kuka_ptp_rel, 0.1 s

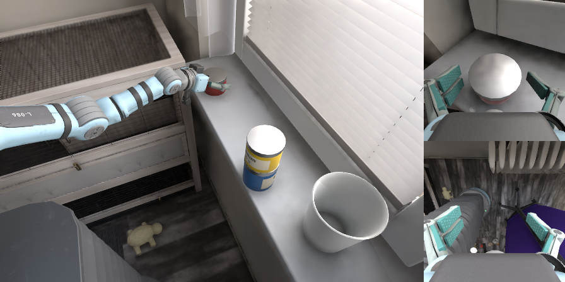R joints -26 147 120 132 -41 24, 337 -321 1126, 0 0 -100, 0 -100 0, 120. L joints 39 28 48 5 -32 18, 627 527 997, 77 41 -50, 47 -88 0, 120. Torso joints 447. Camera 364 -165 1577, 20 59 -78, 93 -37 -3

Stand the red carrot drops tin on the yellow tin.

R: GRIP(120.0)
L: PTP_REL {A1 0.77, A2 -0.13, A3 -1.54, A4 0.04, A5 0.84, A6 -0.45}
